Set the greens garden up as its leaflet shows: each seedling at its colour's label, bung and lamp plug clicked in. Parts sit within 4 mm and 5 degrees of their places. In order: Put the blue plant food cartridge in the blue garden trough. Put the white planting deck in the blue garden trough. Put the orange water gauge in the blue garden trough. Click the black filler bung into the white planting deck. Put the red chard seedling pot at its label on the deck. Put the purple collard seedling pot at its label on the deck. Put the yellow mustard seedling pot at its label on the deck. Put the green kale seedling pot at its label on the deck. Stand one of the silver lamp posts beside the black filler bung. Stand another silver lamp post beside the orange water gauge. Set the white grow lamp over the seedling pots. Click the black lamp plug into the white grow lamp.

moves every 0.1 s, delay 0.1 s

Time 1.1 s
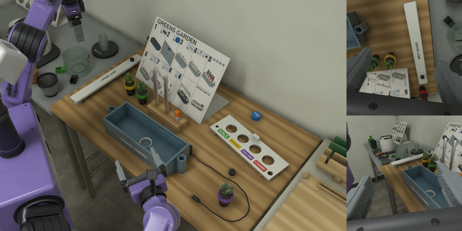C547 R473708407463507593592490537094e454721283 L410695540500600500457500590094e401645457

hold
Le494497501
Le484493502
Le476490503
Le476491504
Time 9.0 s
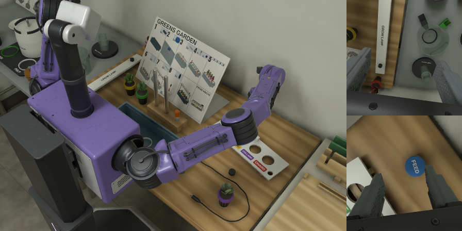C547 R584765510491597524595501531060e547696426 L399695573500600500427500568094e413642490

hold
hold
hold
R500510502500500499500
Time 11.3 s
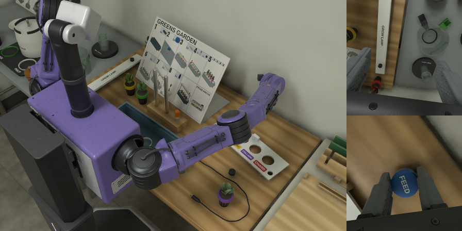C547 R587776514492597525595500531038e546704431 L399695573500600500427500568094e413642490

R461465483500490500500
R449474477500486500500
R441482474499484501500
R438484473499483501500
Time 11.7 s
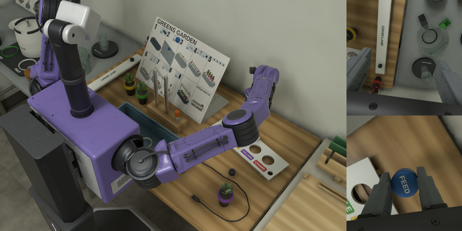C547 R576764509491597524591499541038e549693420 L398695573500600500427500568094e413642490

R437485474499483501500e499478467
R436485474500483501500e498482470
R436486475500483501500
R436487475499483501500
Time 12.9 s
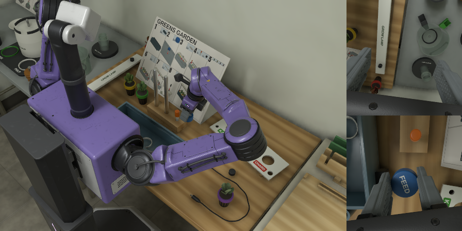C547 R510750486478597514552499585038e546679400 L398695573500600500427500568094e413642490

R433492486500482501500
R434493486500483501500
R439498487500485501500
R447507488500487501500
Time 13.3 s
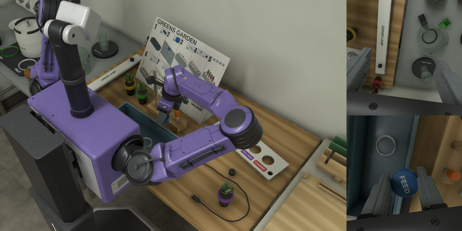C547 R487747481476597509533499594038e544675407 L398695573500600500427500568094e413642490

R462522492500490501500
R477536495500494501500e495505528
R489545498500497501500
R496546499
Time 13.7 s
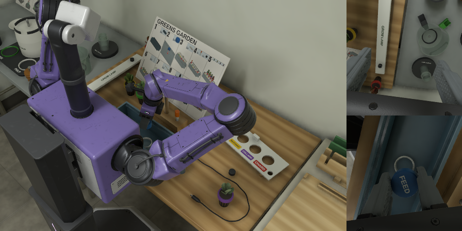C547 R472753478475597506521500598038e541674417 L398695573500600500427500568094e413642490

R499540499
R500532499
R500519500
R500509500
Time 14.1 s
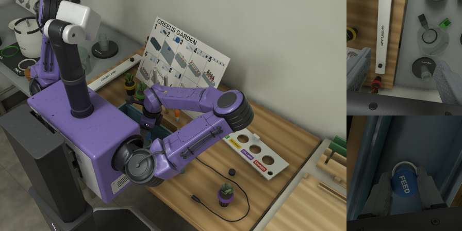C547 R471768477474596505520500598038e541678423 L399695573500600500427500568094e413642490

hold
hold
hold
R499506499
R499511498
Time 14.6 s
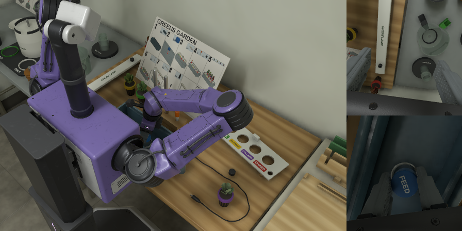C547 R471770477474596506520500598038e541679424 L398695573500600500427500568094e413642490

R499515498
R499514499
R500512500
R500510500
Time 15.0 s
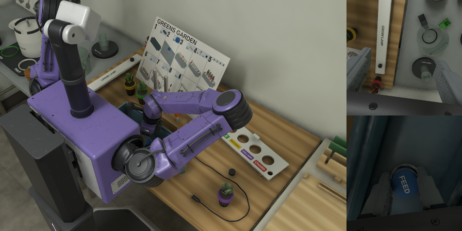C547 R471774477474596505520500598038e541680427 L398695573500600500427500568094e413642490

hold
R500503500
hold
hold
R500501500500500500510
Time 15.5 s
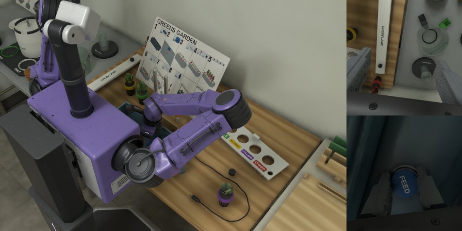C547 R471777477474596505520500598038e541681428 L398695573500600500427500568094e413642490

hold
hold
hold
R500494500
R500482500
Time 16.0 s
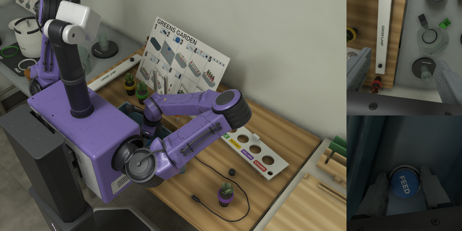C547 R471777477474596505520500598048e541682428 L398695573500600500427500568094e413642490

R501468500
R504455500501502500500
R513448500502505501500
R526447499504510503500e509488445
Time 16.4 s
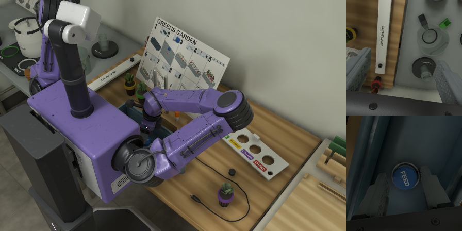C547 R471768477474596506521499598048e542678423 L398695573500600500427500568094e413642490

R539451498506515504500
R549457498507518505500
R554463498507520506500
R556469498508521506500
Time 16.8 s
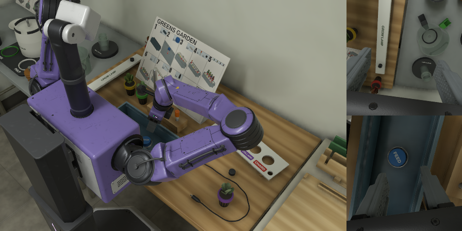C547 R483750477472595516535494593048e545676402 L398695573500600500427500568094e413642490

R554475499508521506500
R551482499507519505500
R542491499505516504500
R530501499504511503500
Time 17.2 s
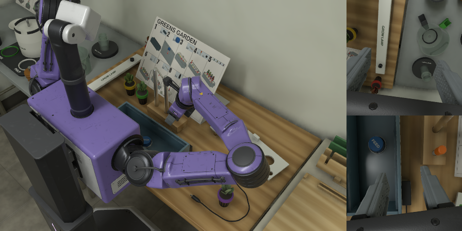C547 R501741476471590532557489581048e546685380 L399695573500600500427500568094e413642490

R518507500502507501500
hold
hold
hold
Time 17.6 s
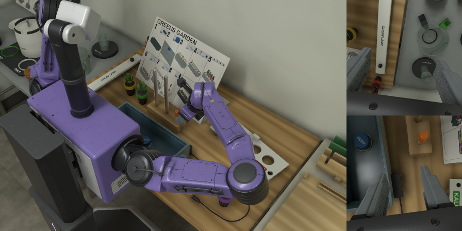C547 R510741476472588538566488575048e546690374 L399695573500600500427500568094e413642490

R500500500500500500500
hold
B497500496
B490500484
B480501466
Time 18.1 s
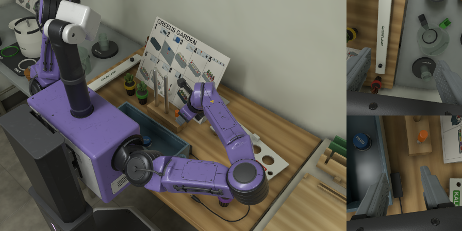C547 R510742476473588538566488574048e546690373 L399695573500600500427500569094e413642490

R499499496 L499498497 B470501450
L500497496 B463502440
B460502435
L500500500 B461502435
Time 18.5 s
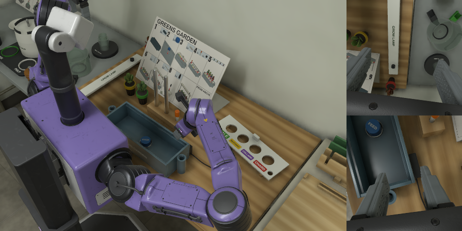C547 R507742455478588542575488565048e529690349 L410695567500600500437500578094e413642483

B464502441
B470502451
L500501501 B479501466
B489500485
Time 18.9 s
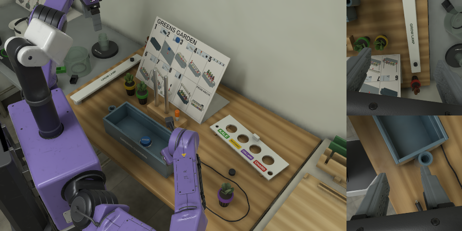C547 R498742429486588545586488550048e501690321 L424695556500600500452500588094e412642473

R502501503 L500502503
hold
hold
hold
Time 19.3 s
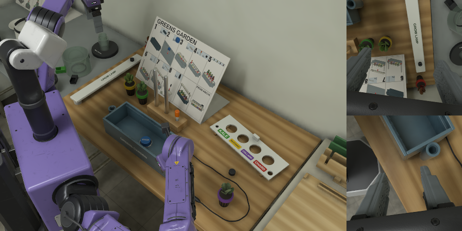C547 R497742426487588545587488548048e496690317 L425695555500600500454500589094e411642472

hold
hold
hold
R508502506501504500500
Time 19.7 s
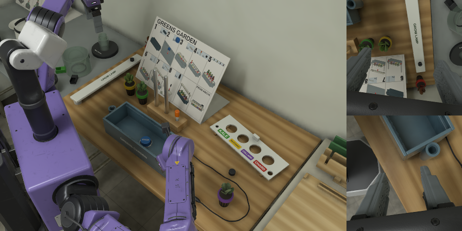C547 R497742426487588545587488548048e496690317 L425695554500600500454500589094e411642472

R516504511503508500500
R527507518505513500500
R534509523506516500500
R540510527507519500500
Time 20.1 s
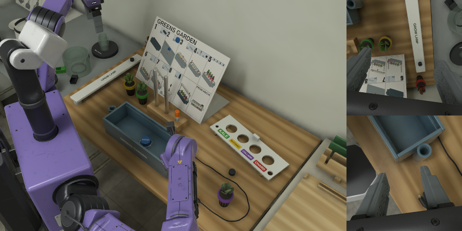C547 R501743429491587549591487540048e497689319 L425695554500600500455500589094e411642472

R543510528508520500500
R544510528509521500500
R544511528509521500503
R544511528509521500500
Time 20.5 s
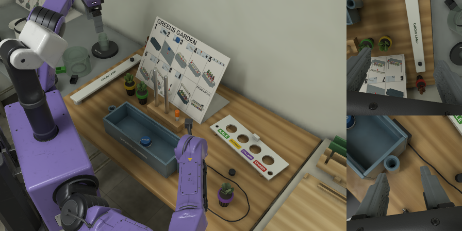C547 R516746438503582557597485517048e502688325 L425695555500600500455500589094e411642472

R544511528508521500500
R544510528508522500500
R544510528508522499500
R544510528509521499500
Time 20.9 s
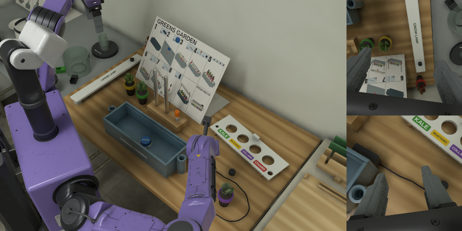C547 R531750448517577562598485491051e506688334 L425695555500600500455500589094e411642472

R544510527509521499500
R545510527509521500500
R545510527508521500500
R545510526508522500500
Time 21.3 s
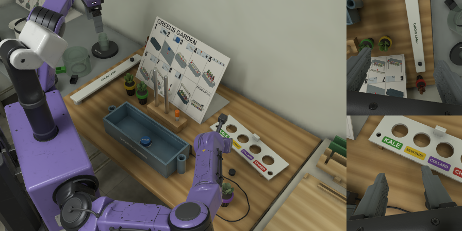C547 R546754458533571563593487465051e511689345 L425695555500600500455500589094e411642472

R544510526508522499500
R544510526509522499500
R544510525509521499500
R543510524508521500500
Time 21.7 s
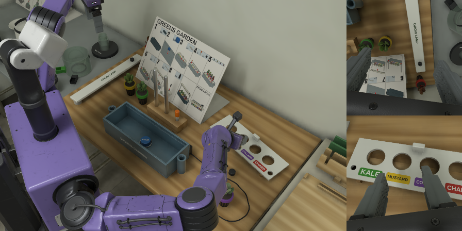C547 R562758467549565558581492442051e514694358 L425695555500600500455500589094e411642472

R540509523508519500500
R533508519506516500500
R524506514505512499500
R514503508503508499500
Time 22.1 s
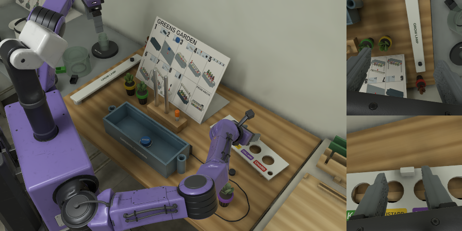C547 R576761475561561552566498425051e515701371 L425695555500600500455500589094e411642472

hold
hold
hold
R504509503
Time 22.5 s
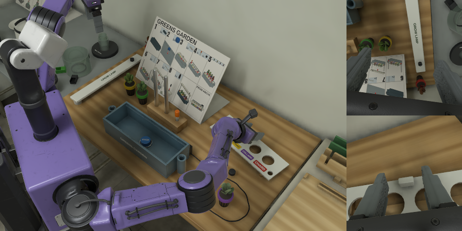C547 R579762477565559549561500420051e515703376 L425695555500600500455500589094e411642472

R508519507501500500497
R510527508
R510527508501500500492
R508522506
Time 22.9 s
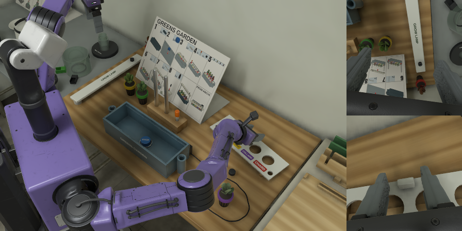C547 R581767479564559549561500420048e515707379 L425695555500600500455500589094e411642472

R505515504500500500500
R503509502
R501504501
hold
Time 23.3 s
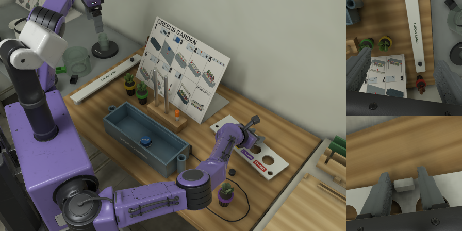C547 R583774480564559549561500420040e514712382 L425695555500600500455500589094e411642472

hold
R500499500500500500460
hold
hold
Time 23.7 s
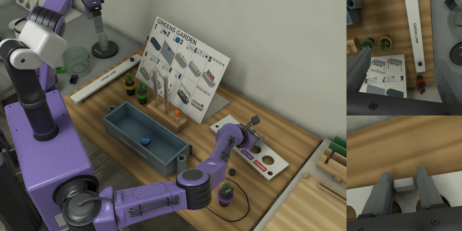C547 R583774481564559549561500420027e514712383 L425695555500600500455500589094e411642472

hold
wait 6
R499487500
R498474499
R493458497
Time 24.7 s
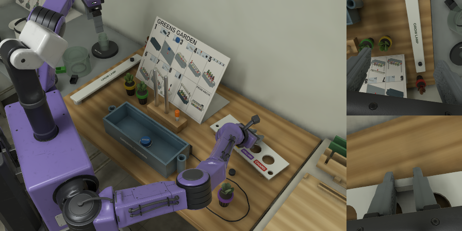C547 R584772481565558549560500420027e514712383 L425695555500600500455500589094e411642472

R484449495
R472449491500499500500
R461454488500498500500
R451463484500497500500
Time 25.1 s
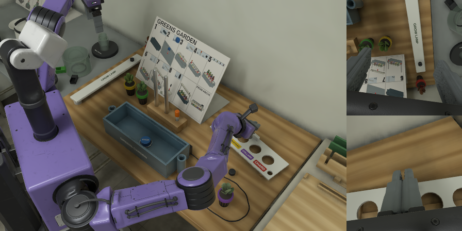C547 R577755479564558550561500421000e515701377 L425695555500600500455500589094e411642472

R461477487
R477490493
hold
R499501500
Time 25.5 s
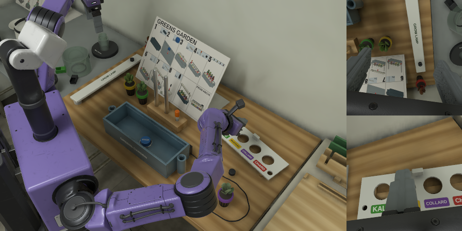C547 R565747475563558551563500422000e514693368 L425695554500600500455500589094e411642472

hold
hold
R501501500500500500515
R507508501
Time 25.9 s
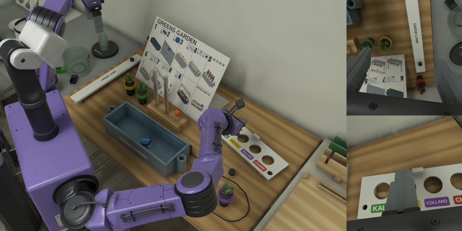C547 R565748475563558551563500422003e514693368 L425695555500600500455500589094e411642472

R515517503500501500525
R525527504500502500500
R531532506500503500512
R529531505
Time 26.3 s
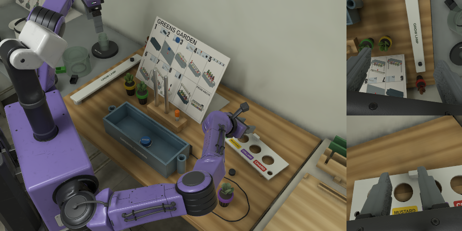C547 R571754476564558550562500421051e515696370 L425695555500600500455500589094e411642472

R523525504499502500500
R514514502
R506506501
hold
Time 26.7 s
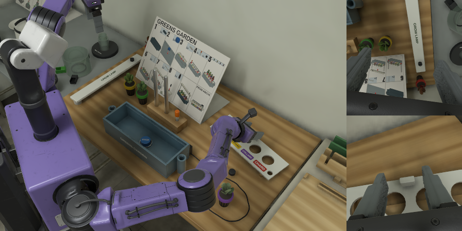C547 R579762477565559548560500420052e515703376 L425695555500600500455500589094e411642472

hold
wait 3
R503510503501500500500
R506520506501499500496
R509528508
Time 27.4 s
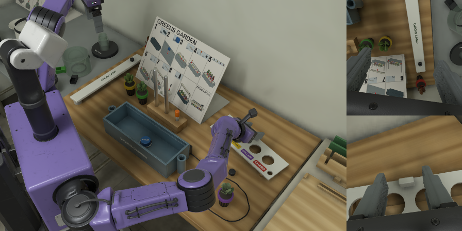C547 R579762477565559548560500420052e515704377 L425695555500600500455500589094e411642472

R510527508500500500492
R508522506500500500500
R505516504
R502509502
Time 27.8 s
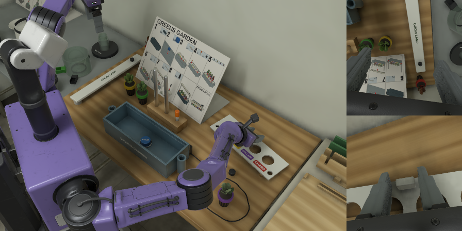C547 R583772480565559549560500420040e514710382 L425695555500600500455500589094e411642472

hold
hold
hold
R500500500500500500460
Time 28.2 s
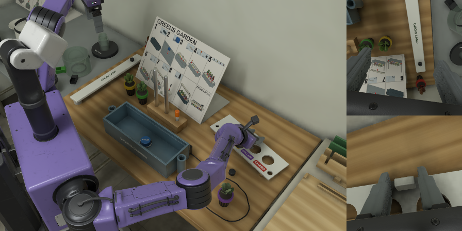C547 R583774481565559549560500420040e514712383 L425695555500600500455500589094e411642472

hold
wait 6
R501500499
hold
hold
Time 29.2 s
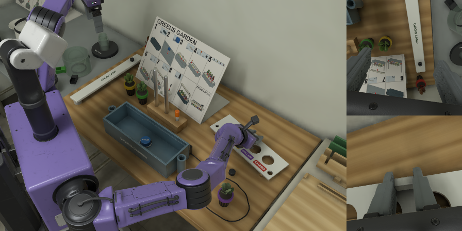C547 R583774481565559549561500420027e514712383 L425695555500600500455500589094e411642472

R501495500
R500490500
R500486500
R499486500
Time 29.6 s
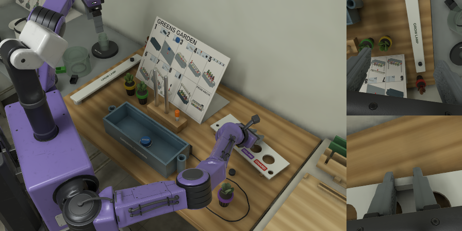C547 R584772481565559549560500420027e514711383 L425695555500600500455500589094e411642472

R499489500
hold
hold
hold
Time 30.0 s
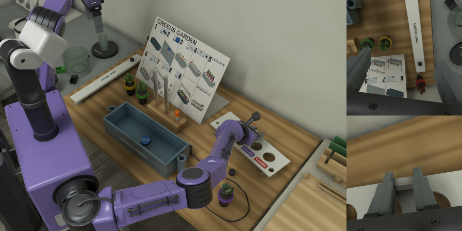C547 R583769481565559549560500420027e514709382 L425695555500600500455500589094e411642472

R498488499
R494475498
R481463494500499500500
R467459489500498501500
R453462484500497501500
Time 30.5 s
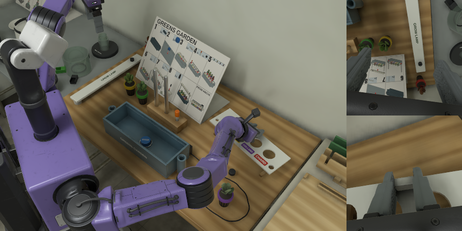C547 R581763480565558549561500420027e515705379 L425695555500600500455500589094e411642472

R445467481500497500500
R440472481500497500500
R438474482500497500500
R436475485500497501500
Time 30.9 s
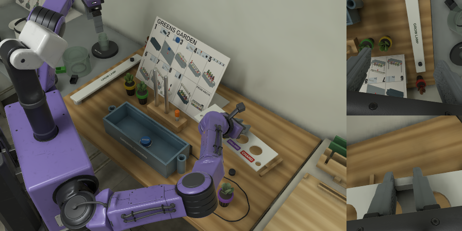C547 R564751474563558552563500423027e514694367 L425695555500600500455500589094e411642472

R435477488499497501500
R434479492499497501500
R433481497499496500500
R432484503500496500500
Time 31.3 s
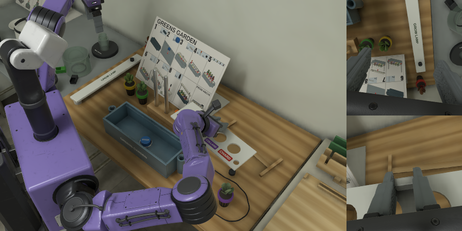C547 R542742470561559554566500425027e512686360 L425695555500600500455500589094e411642472

R432486509500496500500
R432489514500496500500
R433491519500496500500
R433494523499496500500
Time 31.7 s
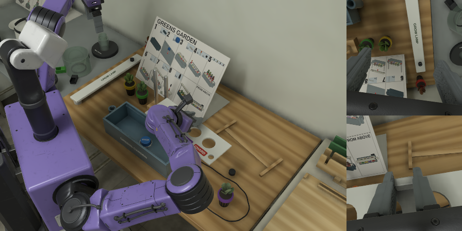C547 R518737472558558557569500428027e509679364 L425695555500600500455500589094e411642472

R435496526500496500500
R437503527500496500500
R442513526500497501500
R454529521500497501500
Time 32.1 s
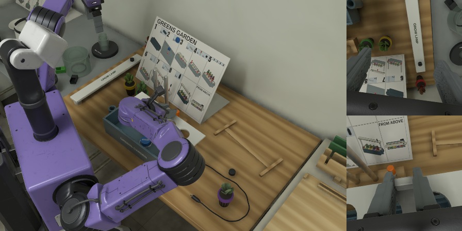C547 R496736480556558559572500431027e504674380 L425695555500600500455500589094e411642472

R467541515
R482542508
R492535502
R497521500
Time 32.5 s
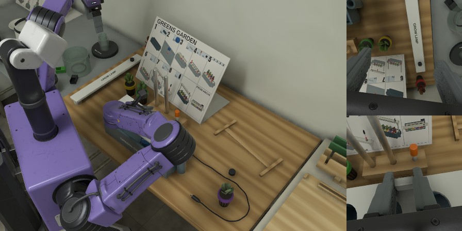C547 R483747487555558560574500433027e500678395 L425695555500600500455500589094e411642472

R499510499
hold
hold
hold
